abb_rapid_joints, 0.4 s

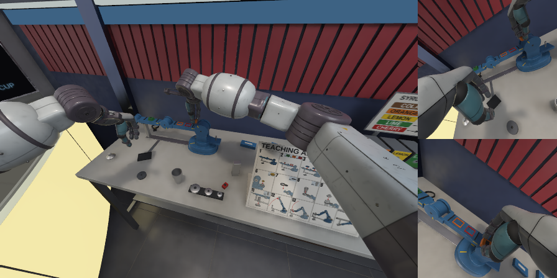R joints 104 11 -81 77 48 -84 71, 856 122 1080, -2 1 -100, 99 -11 -2, 15, tips 22 38 153, 30 73 155, 6 74 155. L joints 72 73 -46 119 59 -74 43, 659 381 1081, -1 0 -100, -100 -1 1, 30, tips 21 -32 153, 30 -83 155, 5 -83 155. Torso joints 500. Base. Head 3 39. Camera 188 4 1479, 78 4 -63, 5 -100 0
T_ROB_R: MoveAbsJ [103.8,11.4,-80.6,77.2,48.5,-84.2,71.1], vmax, fine, tool0;
T_ROB_R: g_MoveTo 15.2;
T_ROB_R: Set_thumb [21.7,37.8,152.8];
T_ROB_R: Set_index [29.5,72.7,155.0];
T_ROB_R: Set_middle [6.0,74.2,154.8];
T_ROB_L: MoveAbsJ [71.7,73.0,-46.0,119.2,59.5,-73.7,43.1], vmax, fine, tool0;
T_ROB_L: g_MoveTo 30.4;
T_ROB_L: Set_thumb [21.4,-32.1,153.5];
T_ROB_L: Set_index [29.5,-82.8,154.7];
T_ROB_L: Set_middle [5.5,-83.1,154.7];
Set_torso [500.1];
Set_base [0.0,0.0,0.0];
Set_head [3.0,39.0];

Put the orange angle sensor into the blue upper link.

T_ROB_R: MoveAbsJ [104.0,-1.9,-82.4,57.5,46.6,-79.8,71.2], vmax, fine, tool0;
T_ROB_R: g_MoveTo 0.3;
T_ROB_R: Set_thumb [22.7,51.2,149.3];
T_ROB_R: Set_index [29.0,63.0,151.6];
T_ROB_R: Set_middle [6.0,69.8,152.8];
T_ROB_L: MoveAbsJ [71.7,73.1,-46.0,119.3,59.5,-73.6,43.2], vmax, fine, tool0;
T_ROB_L: g_MoveTo 30.3;
T_ROB_L: Set_thumb [21.6,-32.2,153.5];
Set_base [0.2,0.0,0.0];
